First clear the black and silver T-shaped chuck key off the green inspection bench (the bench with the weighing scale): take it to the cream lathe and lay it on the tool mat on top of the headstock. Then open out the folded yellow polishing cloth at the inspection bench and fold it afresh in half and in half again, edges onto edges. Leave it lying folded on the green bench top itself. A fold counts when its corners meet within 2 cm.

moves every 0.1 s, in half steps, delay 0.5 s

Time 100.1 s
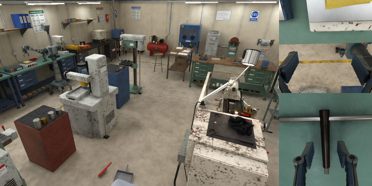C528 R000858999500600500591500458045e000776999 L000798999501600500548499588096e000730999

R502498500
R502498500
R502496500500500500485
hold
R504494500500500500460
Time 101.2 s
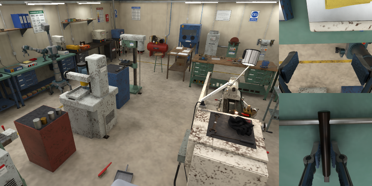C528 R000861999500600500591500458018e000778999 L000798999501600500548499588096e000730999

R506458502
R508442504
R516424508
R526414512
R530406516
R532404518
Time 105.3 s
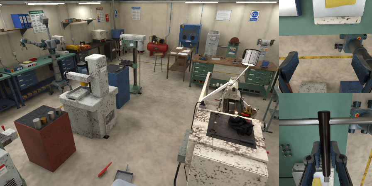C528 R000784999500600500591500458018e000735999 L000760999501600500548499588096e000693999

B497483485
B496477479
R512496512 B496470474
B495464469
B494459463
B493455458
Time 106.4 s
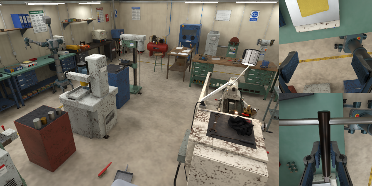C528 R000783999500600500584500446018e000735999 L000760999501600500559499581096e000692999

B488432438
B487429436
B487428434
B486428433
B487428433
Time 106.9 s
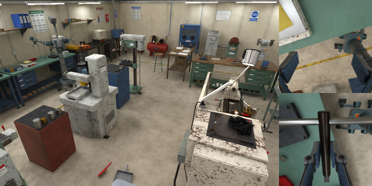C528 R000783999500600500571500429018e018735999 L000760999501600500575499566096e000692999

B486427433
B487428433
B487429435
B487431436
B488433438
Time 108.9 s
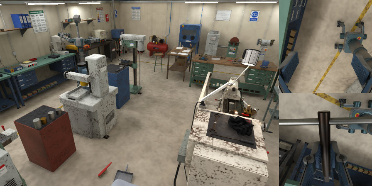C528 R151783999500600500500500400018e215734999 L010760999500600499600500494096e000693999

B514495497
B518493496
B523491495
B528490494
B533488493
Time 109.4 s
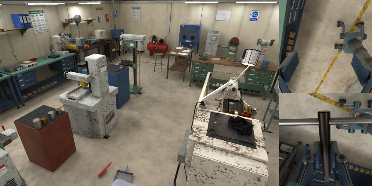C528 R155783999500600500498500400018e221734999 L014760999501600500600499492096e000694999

B537487491
B541486490
B545485490
B548484489
B551482488
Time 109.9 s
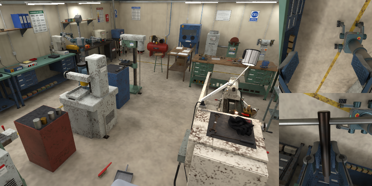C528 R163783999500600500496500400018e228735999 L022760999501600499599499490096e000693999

B555480487
B559479486
B561478486
B563477485
B565476485
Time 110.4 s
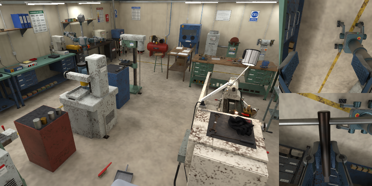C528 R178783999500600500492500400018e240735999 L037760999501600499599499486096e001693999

B567476484
B569476484
B570475484
B570475484
B570474483
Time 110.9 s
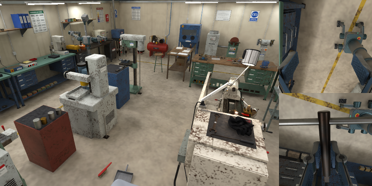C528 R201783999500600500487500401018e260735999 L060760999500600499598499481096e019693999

L502496494 B571474483
B571474483
B570475484
B569475484
B568476484
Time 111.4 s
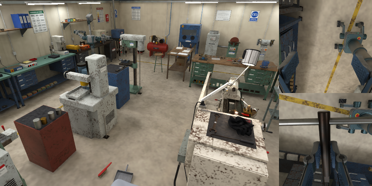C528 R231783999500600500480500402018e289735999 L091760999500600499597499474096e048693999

B567476484
B565477485
B563477485
B560478486
B557479487
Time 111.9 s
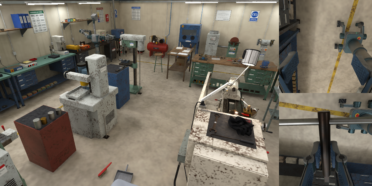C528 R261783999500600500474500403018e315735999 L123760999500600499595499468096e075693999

B554481487
B551482488
B547483489
B543485490
B540486491
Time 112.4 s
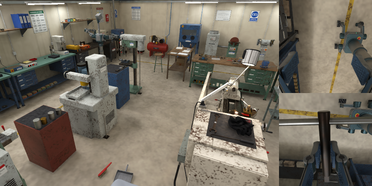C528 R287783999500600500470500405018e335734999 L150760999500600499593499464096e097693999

B536488492
B531489492
B526491493
B522492495
B517494496
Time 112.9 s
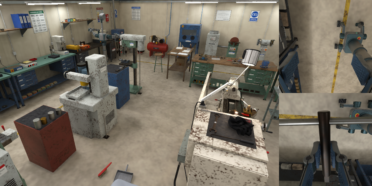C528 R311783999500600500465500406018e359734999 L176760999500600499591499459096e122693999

B512496497
B507498498
B503498500
B503496500
B506491500
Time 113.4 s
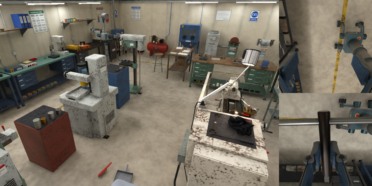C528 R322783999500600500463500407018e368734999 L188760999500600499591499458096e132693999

B511485501
B515478501
B520472501
B524466501
B528462501
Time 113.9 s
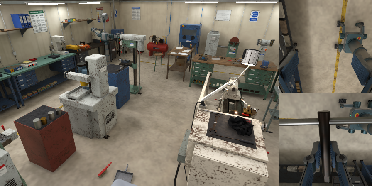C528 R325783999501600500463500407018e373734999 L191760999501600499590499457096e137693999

B531458501
B533455502
B536451502
B538448502
B540445502
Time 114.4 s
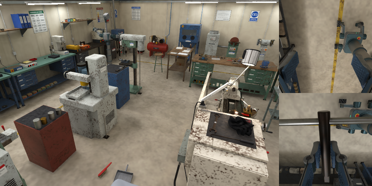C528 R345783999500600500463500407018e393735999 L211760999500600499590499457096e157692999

B542443502
B543441502
B543441502
B542441501
B541443501
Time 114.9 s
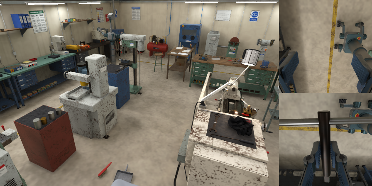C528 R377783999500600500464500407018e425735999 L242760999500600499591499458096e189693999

B540444502
B539447502
B537449502
B535453501
B532457501
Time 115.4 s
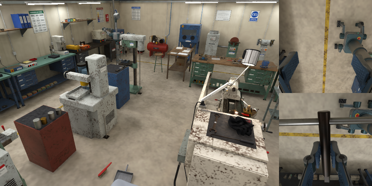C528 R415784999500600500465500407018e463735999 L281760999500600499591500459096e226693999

B528461501
B524465501
B521471501
B517477501
B513483501
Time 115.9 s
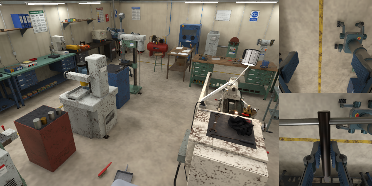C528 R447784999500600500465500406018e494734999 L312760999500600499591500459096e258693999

B508489501
B504495500
B501497500
B500496500
B499492500
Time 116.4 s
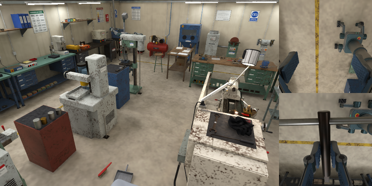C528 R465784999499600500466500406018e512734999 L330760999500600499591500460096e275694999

B499488500
B500484500
B500481500
B500477500
B499474500
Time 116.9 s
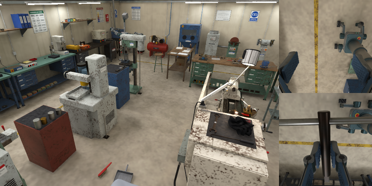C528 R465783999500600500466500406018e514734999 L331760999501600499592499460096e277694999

B499471500
B500469500
B500465500
B499462499
B499458499
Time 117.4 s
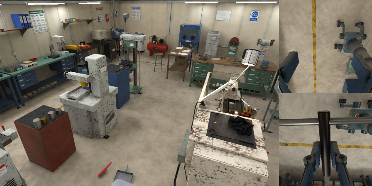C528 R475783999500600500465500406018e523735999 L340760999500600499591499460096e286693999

B500455500
B500452500
B499449500
B499447500
B499444500
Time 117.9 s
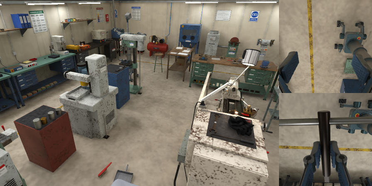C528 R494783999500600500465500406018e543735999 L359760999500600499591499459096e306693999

B499442499
B499439499
B499437500
B499435500
B499433499
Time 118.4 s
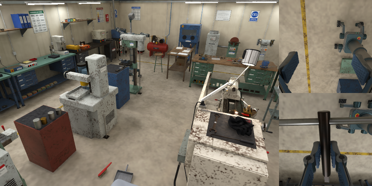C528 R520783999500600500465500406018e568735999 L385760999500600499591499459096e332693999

B499432499
B499430500
B499428500
B499427500
B499426500
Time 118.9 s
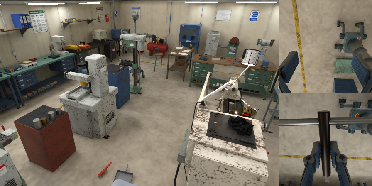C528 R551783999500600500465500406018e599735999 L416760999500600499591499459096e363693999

B499425499
B499424499
B499424500
B499424500
B499423499
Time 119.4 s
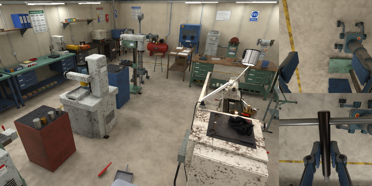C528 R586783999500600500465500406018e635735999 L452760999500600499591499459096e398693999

B499422499
B499422500
B499423500
B499424499
B499424499
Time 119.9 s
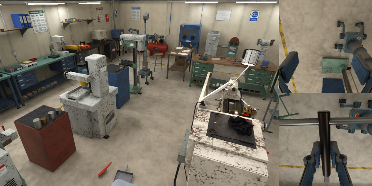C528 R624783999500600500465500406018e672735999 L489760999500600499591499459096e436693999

B499425500
B499426500
B499427500
B499427500
B499429499
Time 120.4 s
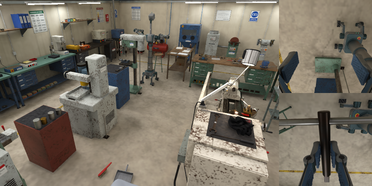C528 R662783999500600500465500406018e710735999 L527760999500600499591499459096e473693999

B499431499
B499432500
B499434500
B499436499
B499439499
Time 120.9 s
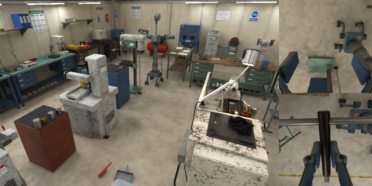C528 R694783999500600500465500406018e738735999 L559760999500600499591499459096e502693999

B499441500
B499443500
B499445500
B499448500
B499451500
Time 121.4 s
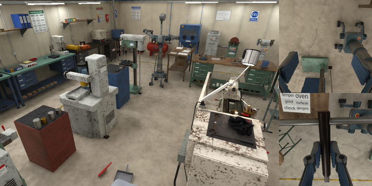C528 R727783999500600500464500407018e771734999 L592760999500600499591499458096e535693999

B500454499
B500457499
B499460500
B499462500
B500466500
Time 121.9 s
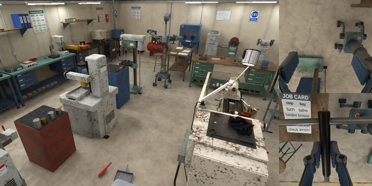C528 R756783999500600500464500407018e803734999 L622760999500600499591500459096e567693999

B500469500
B499473500
B499476500
B500480500
B500483500
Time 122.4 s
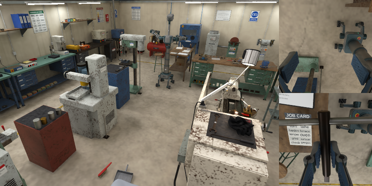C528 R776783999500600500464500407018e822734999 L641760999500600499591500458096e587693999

B500486500
B500490500
B500494500
hold
B498497498
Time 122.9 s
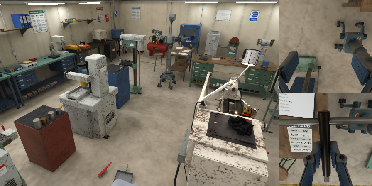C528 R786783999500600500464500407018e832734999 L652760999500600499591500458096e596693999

B496493495
B492487491
B489482487
B485476483
B482471479
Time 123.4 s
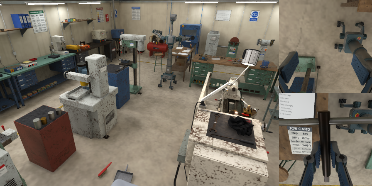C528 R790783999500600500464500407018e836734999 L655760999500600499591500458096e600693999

B478466476
B475463473
B473459469
B470456466
B468452464
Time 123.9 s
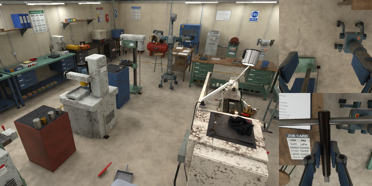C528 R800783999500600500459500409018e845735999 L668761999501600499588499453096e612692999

B465448462
B463445460
B462443458
B461441456
B459440455
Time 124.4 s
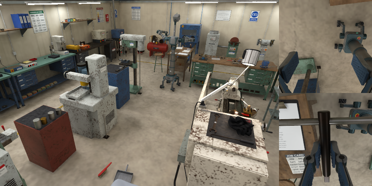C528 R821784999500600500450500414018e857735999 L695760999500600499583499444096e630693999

B458439454
B458439454
B459439455
B459440455
B460441455
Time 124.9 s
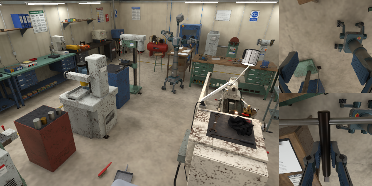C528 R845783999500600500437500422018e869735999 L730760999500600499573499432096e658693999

B460442456
B462443458
B464445460
B466448462
B468452464
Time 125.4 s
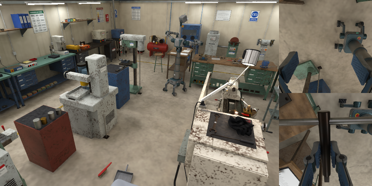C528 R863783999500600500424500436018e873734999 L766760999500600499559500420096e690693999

B470456467
B473459470
B476463473
B479468476
B482473480
